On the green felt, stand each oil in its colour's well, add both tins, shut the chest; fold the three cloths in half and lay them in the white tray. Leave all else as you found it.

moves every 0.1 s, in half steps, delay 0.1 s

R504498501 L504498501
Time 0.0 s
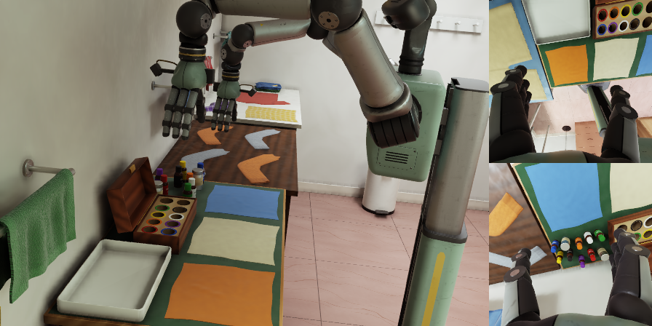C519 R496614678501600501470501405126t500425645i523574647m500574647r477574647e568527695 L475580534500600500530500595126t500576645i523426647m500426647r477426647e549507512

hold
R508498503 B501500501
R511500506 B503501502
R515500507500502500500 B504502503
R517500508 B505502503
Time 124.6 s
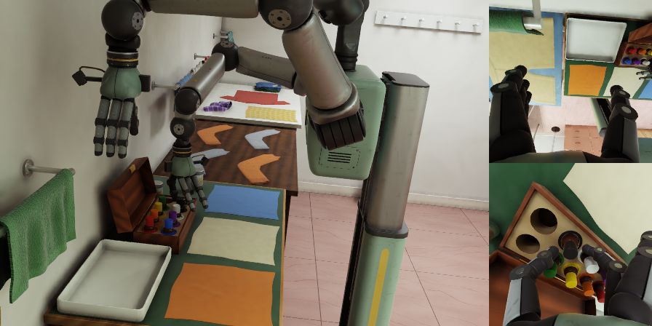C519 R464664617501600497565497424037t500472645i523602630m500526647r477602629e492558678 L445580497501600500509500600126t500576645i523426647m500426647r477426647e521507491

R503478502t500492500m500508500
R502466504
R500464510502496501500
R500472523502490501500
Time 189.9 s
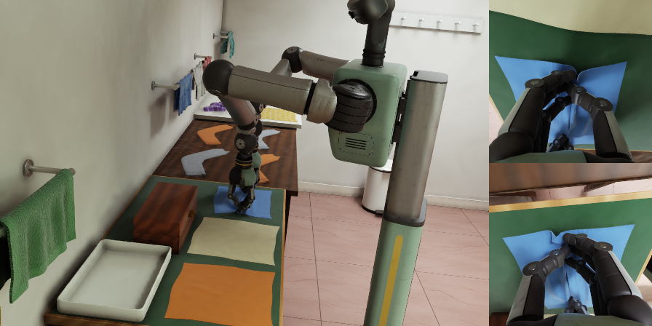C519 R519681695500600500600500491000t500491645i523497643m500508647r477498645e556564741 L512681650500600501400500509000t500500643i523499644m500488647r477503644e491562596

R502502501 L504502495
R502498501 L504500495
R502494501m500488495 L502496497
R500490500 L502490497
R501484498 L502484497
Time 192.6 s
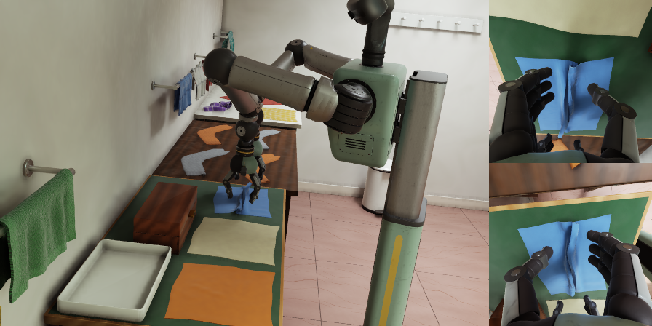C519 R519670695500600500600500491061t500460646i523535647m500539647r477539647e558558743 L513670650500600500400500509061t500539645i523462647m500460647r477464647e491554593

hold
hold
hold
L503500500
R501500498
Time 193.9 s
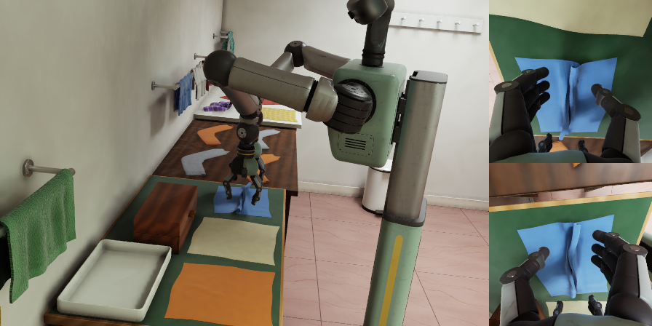C519 R518672695500600500600500491068t500456645i523542647m500542647r477542647e558559742 L514672650500600500400500509067t500543645i523458647m500459647r477458647e491555594

R500502497 L503504500
R501502498 L504504498
R500502500 L504504498
R500504500 L504504498
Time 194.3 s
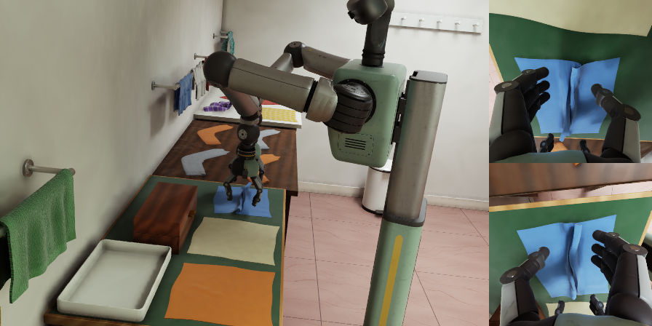C519 R518673695500600500600500491068t500456645i523542647m500542647r477542647e557559742 L514673650500600500400500509067t500543645i523458647m500459647r477458647e491556595

L503502500
R500500497 L503500500
R500500497e493494492
Re497498498 L504500498
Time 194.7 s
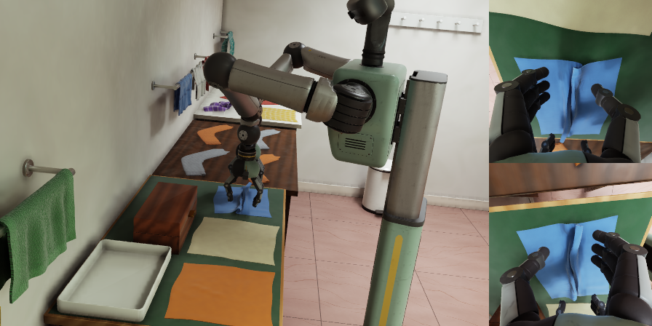C519 R517674695500600500600500491068t500456645i523542647m500542647r477542647e557559742 L514674650500600500400500509067t500543645i523458647m500459647r477458647e491557595

hold
L501500498
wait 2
R501500498 L501500498
R501504498 L501502498
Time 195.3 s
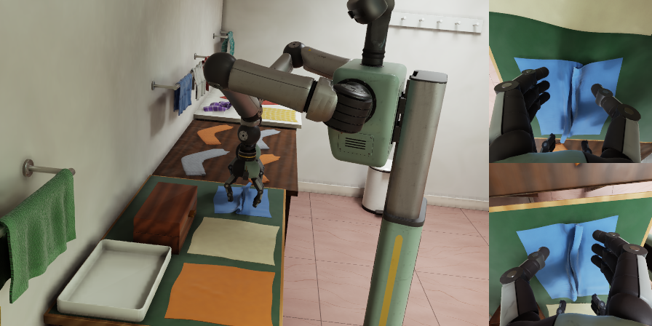C519 R517674695500600500600500491068t500456645i523542647m500542647r477542647e557560742 L515674650500600500400500509067t500543645i523458647m500459647r477458647e491557595

R501508498 L501506498
R501510498 L501510498
R501512498 L501512498
R500514497 L501514498
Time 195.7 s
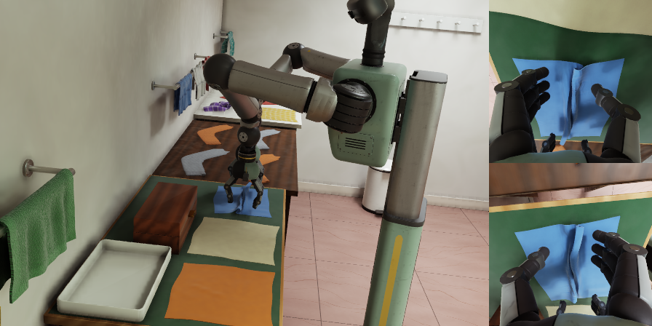C519 R517676695500600500600500491068t500456645i523542647m500542647r477542647e556561741 L515676650500600500400500509067t500543645i523458647m500459647r477458647e491559596

R498516499 L501516498
R500516500 L501514498
R503514500 L501512498
R501510498 L501512498
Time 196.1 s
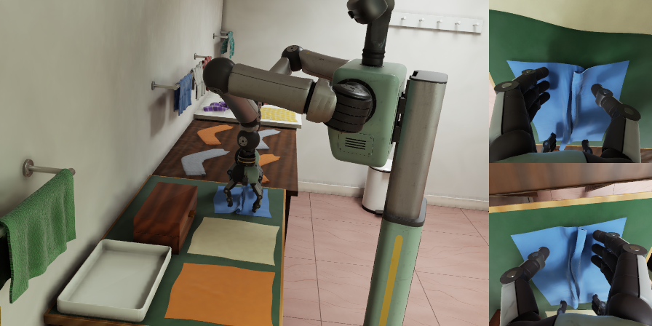C519 R517680695500600500600500491068t500456645i523542647m500542647r477542647e555564741 L515679650500600500400500509067t500543645i523458647m500459647r477458647e491561597

R501506498 L503508500
R501504498 L501504498
Lm500499500
hold
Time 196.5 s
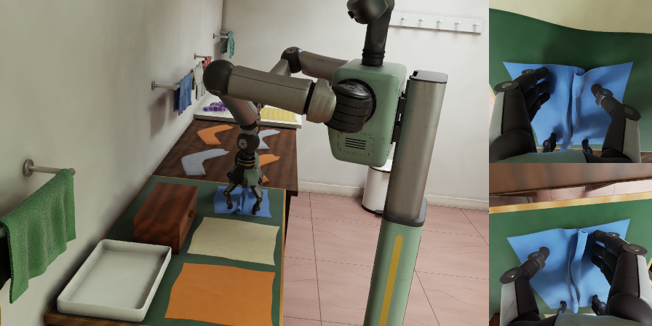C519 R517681695500600500600500491068t500456645i523542646m500542647r477542647e555565741 L515681650500600500400500509067t500543645i523459646m500459647r477458647e491562597

hold
Li500499500
Rt500498500i500501500m500502500r500502500 Lt500502500i500498500m500497499r500499499
Rt500495500i500505500m500506500r500505500 Lt500505500i500493500m500493499r500494499
Rt500492500i500510500m500511500r500509500 Lt500509500i500489500m500489499r500490499
Rt500489500i500515500m500515499r500511500 Lt500511500i500484500m500489500r500489500
Rt500488500i500519500m500518499r500512500 Lt500512500i500480499m500490500r500489500
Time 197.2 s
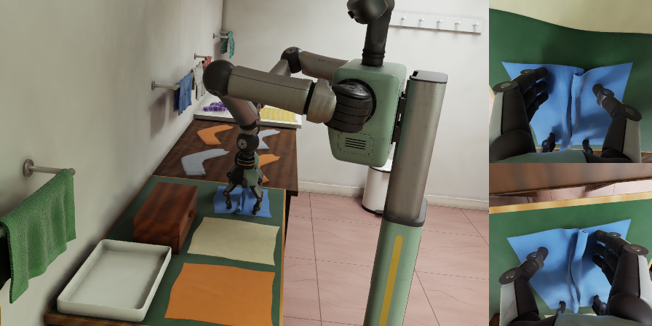C519 R517681695500600500600500491076t500453645i523545646m500546647r477546647e555565741 L514681650500600500400500509076t500547645i523456646m500453646r477453646e491562597

Rt500487500i500521499m500516499r500512500 L504500498t500513500i500477498m500490501r500489501
Rt500487500i500521497m500510500r500512500 Lt500511500i500478497m500489500r500489500
Rt500489500i500519496m500507500r500511499 Lt500512500i500485498m500488500r500489500
Rt500487500i500509499m500506501r500510500 Lt500517498i500495500m500487499r500489500
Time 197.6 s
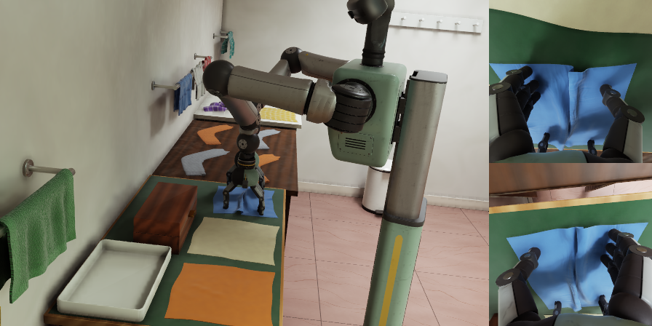C519 R517681695500600500600500491108t500439645i523568646m500565646r477560647e555565741 L515681650500600500400500509102t500560645i523431645m500440647r477440647e491562597

Rt500489500i500501502m500506501r500508500 Lt500516498i500502502m500492500r500492500
Ri500496503r500506500 Lt500510498
Ri500495502m500502500 Lt500502500i500503502
Ri500497501 Lt500498501
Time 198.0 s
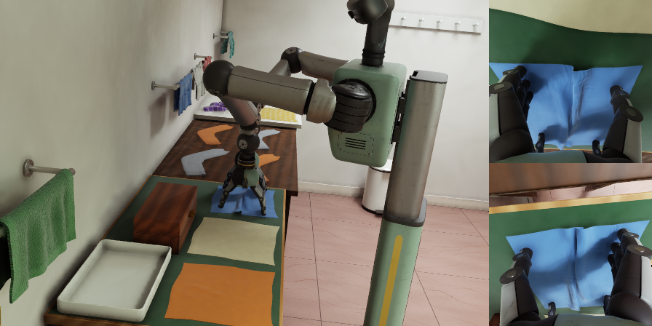C519 R517681695500600500600500491126t500426645i523576646m500573647r477572647e555565741 L515681650500600500400500509126t500576644i523427646m500428646r477429647e491562597

Lt500497501
hold
Li500502500
hold
R504498498
Ri500499501 L500498497
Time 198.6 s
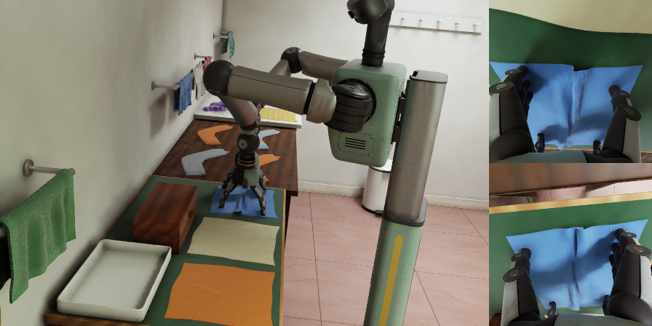C519 R517681695500600500600500491126t500425645i523574646m500574647r477573647e555565741 L515681650500600500400500509126t500573645i523429646m500428647r477428647e491562597

R504498498i500499501
R504500498i500499500
R506500499
R507500498 L500500497
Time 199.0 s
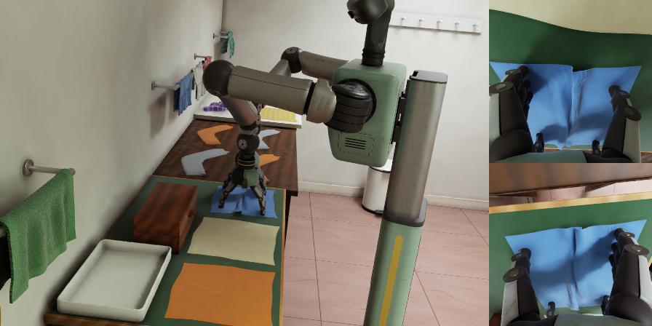C519 R518681695500600500600500491126t500425645i523573647m500574647r477573647e555565741 L514681650500600500400500509126t500573645i523429646m500428647r477428647e491562597

Li500499500
R504500498 L498498499
R506500499 L498498499
R507500498i500501500 L500498497
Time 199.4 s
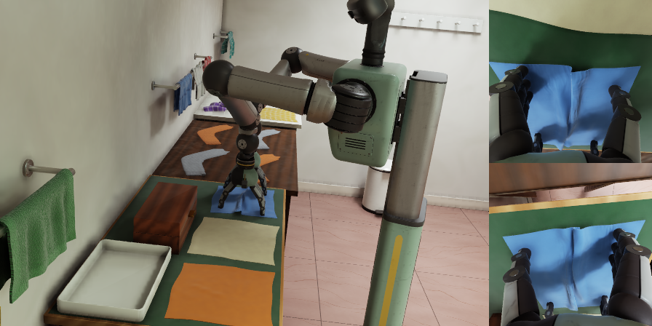C519 R518681695501600500600500491126t500425645i523572647m500574647r477573647e556565741 L514681650500600500400500509126t500573645i523428646m500428647r477428647e491562596

hold
R504498498i500502500
R504500498
R504500498 L500500497
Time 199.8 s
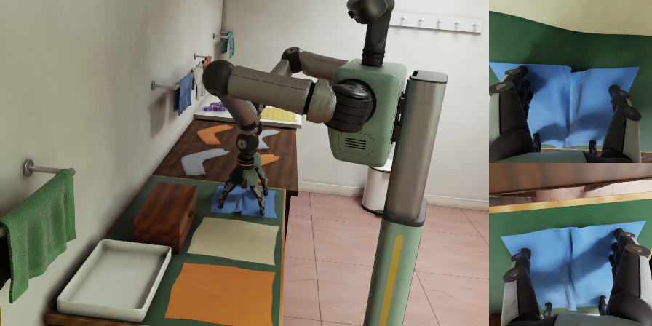C519 R519681695500600500600500491126t500425645i523574647m500574647r477573647e556565741 L514681650500600500400500509126t500573645i523428646m500428647r477428647e491562596

hold
hold
R504500498i500500499 L501498498i500501500
hold
hold
